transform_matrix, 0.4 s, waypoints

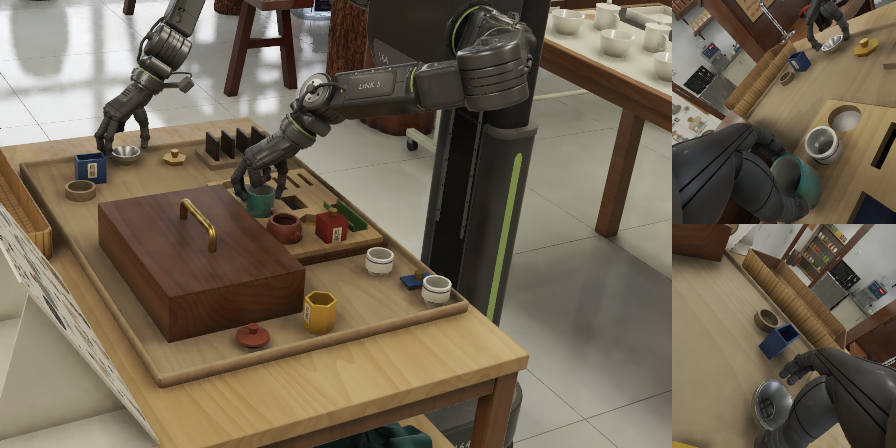R 626 -148 840, 0 0 -100, 99 16 0, 63, tips 12 1 104, 20 77 106, 6 77 106, -9 34 56, -18 33 50. L 498 155 865, 0 0 -100, -93 36 0, 43, tips 12 -11 105, 20 -66 105, 6 -67 105, -9 -36 47, -18 -35 43. Base. Camera 1219 1521 1614, -48 -75 -46, -86 50 9
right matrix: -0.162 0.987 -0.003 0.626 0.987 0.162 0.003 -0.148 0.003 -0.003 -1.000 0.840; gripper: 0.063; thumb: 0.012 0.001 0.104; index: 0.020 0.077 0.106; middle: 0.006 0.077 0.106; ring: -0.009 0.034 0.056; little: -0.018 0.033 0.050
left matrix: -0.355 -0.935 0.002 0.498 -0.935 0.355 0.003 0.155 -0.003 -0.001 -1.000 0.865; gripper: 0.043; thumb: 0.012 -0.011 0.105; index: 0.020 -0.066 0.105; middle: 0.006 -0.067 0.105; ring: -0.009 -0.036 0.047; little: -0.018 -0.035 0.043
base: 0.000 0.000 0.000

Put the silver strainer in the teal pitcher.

right matrix: -0.160 0.987 0.001 0.626 0.987 0.160 0.004 -0.148 0.003 0.001 -1.000 0.832; gripper: 0.048; thumb: 0.012 0.009 0.104; index: 0.020 0.071 0.106; middle: 0.006 0.070 0.105; ring: -0.009 0.034 0.055; little: -0.018 0.033 0.049
left matrix: -0.355 -0.935 0.002 0.498 -0.935 0.355 0.002 0.156 -0.003 -0.001 -1.000 0.868; gripper: 0.048; thumb: 0.012 -0.009 0.105; index: 0.020 -0.070 0.105; middle: 0.006 -0.069 0.106; little: -0.018 -0.034 0.044
base: 0.000 0.000 -0.001
